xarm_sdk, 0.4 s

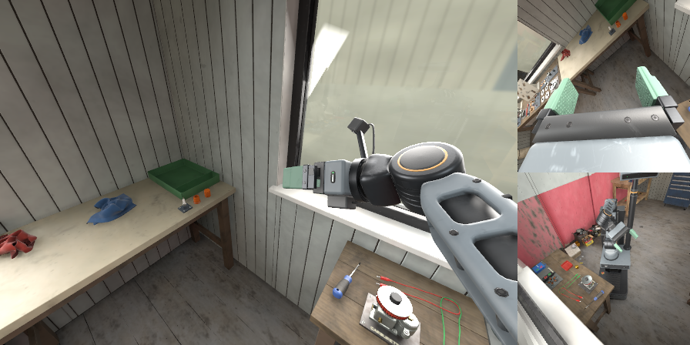R 380 127 1306, 58 71 -41, 58 -71 -41, 94. Base. Head 8 28. Camera 32 179 1507, 87 12 -47, 13 -99 0
arm.set_servo_cartesian([380.2, 127.0, 1305.6, -135.5, -54.7, 0.4])
arm.set_gripper_position(850)
base.move(0.0, 0.0, 0.0)
head.move(7.7, 28.1)

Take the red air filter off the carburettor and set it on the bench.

arm.set_servo_cartesian([378.6, 127.0, 1306.2, -135.5, -54.8, 0.4])
base.move(16.3, 0.0, -0.3)
